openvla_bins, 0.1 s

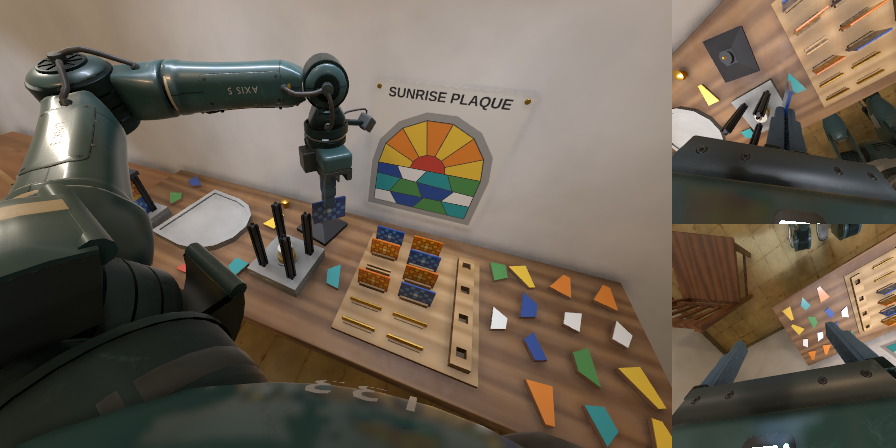R 452 98 79, 0 74 68, -78 -43 46, 110. L -15 -48 504, 0 74 67, 37 63 -69, 3. Base. Head 39 42. Camera 519, 0 -74 -67

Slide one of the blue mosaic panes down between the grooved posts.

128 128 128 128 128 128 255 115 123 125 128 117 117 0 128 128 128 128 128
